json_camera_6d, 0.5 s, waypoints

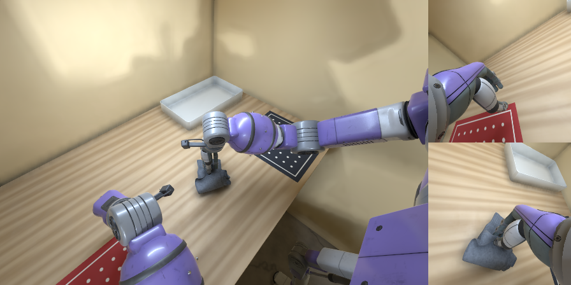R -20 91 676, 4 88 47, -16 -45 88, 1, tips 14 36 125, 23 51 126, 4 53 127, -13 47 121. L -241 193 517, -14 63 77, 84 48 -24, 35, tips 15 -21 124, 21 -72 126, 4 -71 125, -13 -73 121. Base. Camera 596, 2 -69 -72
{"right": {"position": [-0.020, 0.091, 0.676], "rotation": [-0.986, 0.111, -0.127, -0.164, -0.454, 0.876], "gripper": 0.001, "thumb": [0.014, 0.036, 0.125], "index": [0.023, 0.051, 0.126], "middle": [0.004, 0.053, 0.127], "ring": [-0.013, 0.047, 0.121]}, "left": {"position": [-0.241, 0.193, 0.517], "rotation": [0.521, -0.612, 0.595, 0.843, 0.480, -0.244], "gripper": 0.035, "thumb": [0.015, -0.021, 0.124], "index": [0.021, -0.072, 0.126], "middle": [0.004, -0.071, 0.125], "ring": [-0.013, -0.073, 0.121]}, "base": [0.000, 0.000, 0.000]}

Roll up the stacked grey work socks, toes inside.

{"right": {"position": [-0.021, 0.090, 0.681], "rotation": [-0.987, 0.103, -0.123, -0.157, -0.451, 0.879], "gripper": 0.016, "thumb": [0.015, 0.029, 0.125], "index": [0.022, 0.066, 0.127], "middle": [0.004, 0.065, 0.127], "ring": [-0.013, 0.066, 0.123]}, "left": {"position": [-0.241, 0.192, 0.517], "rotation": [0.521, -0.612, 0.595, 0.843, 0.480, -0.244], "gripper": 0.035, "thumb": [0.015, -0.021, 0.124], "index": [0.021, -0.071, 0.126], "middle": [0.004, -0.071, 0.125], "ring": [-0.013, -0.073, 0.121]}, "base": [0.000, 0.000, 0.000]}
